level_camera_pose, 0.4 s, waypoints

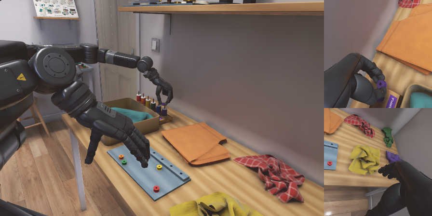R -91 289 406, 0 100 0, 99 0 13, 96, tips 15 -12 123, 21 106 124, 4 106 125, -13 107 122, -28 104 102. L 25 421 1098, 0 100 0, -100 0 4, 13, tips 15 -29 124, 24 -57 126, 7 -58 126, -10 -41 60, -22 -41 53. Base. Camera 559, 1 38 92, 100 -3 0
R477572351500600500599500513096t500500500i500500500m500500500r500500500l500500500 L506605525500600500400500504013t500500500i500500500m500500500r500500500l500500500 B500500500

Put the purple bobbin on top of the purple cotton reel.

L508607540500600500400500505000t501492498i499503499m500504498
